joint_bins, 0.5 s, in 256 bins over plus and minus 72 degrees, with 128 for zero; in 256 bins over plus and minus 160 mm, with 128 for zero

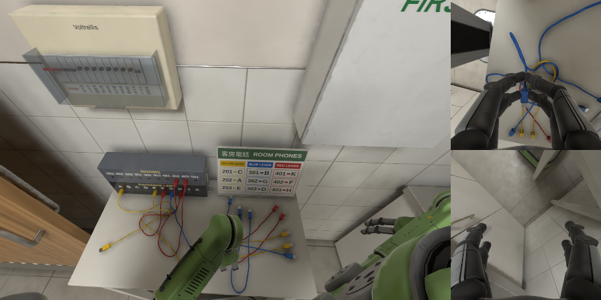R joints 66 -12 56 72 114 155 8, 242 -562 980, 0 0 -100, 77 64 0, 126, tips 18 -74 147, 18 74 147, -18 74 147, -18 -74 147. L joints -49 -28 42 95 127 140 4, 276 -30 909, 0 -1 -100, 99 16 0, 0, tips 18 2 146, 18 -6 148, -18 -14 145, -18 10 146. Torso joints 810. Base. Camera 109 -10 1654, 66 -7 -75, -11 -99 0

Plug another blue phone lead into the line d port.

128 128 128 128 128 128 128 255 128 128 128 128 128 128 128 128 128 128 128 128 158 116 128 140 127 129 132 0 128 128 128 128 128 128 128 128 128 128 128 128 128 128 128 128
